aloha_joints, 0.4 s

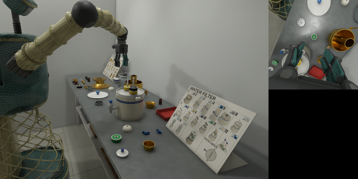R joints 135 41 54 105 -59 -79 -56, 704 -193 330, 0 0 -100, 96 28 0, 63. Torso joints 549. Base. Camera 197 -1414 557, 43 85 -31, 90 -44 4
[2.353, 0.717, 0.939, 1.837, -1.038, -1.383, -0.970, 0.56, 0.549, 0.000, 0.000, 0.000]

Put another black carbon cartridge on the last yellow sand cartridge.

[2.352, 0.717, 0.940, 1.838, -1.038, -1.382, -0.977, 0.56, 0.549, -0.066, -0.008, 0.240]
